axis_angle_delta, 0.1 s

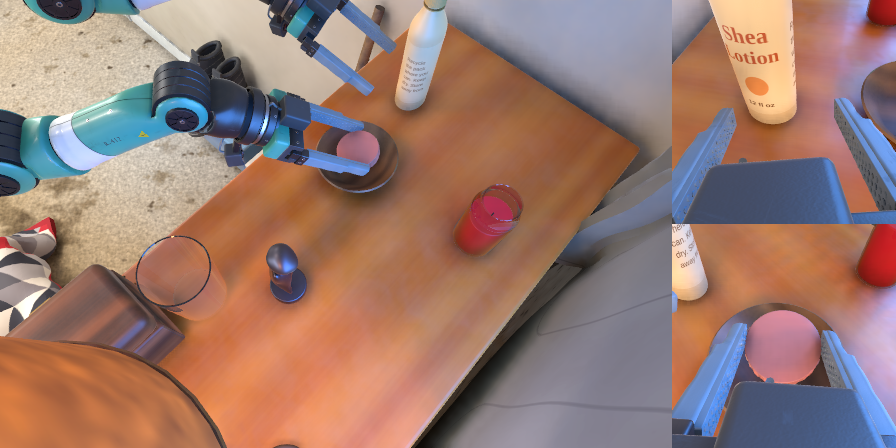R 314 197 58, 56 63 -53, 74 -67 0, 59. L 242 323 65, 84 27 -46, 31 -95 0, 80. Base. Camera 522 -81 600, -25 29 -92, 73 68 1

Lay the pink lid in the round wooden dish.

right position: -0.1 0.1 -0.6; gripper: 5.3
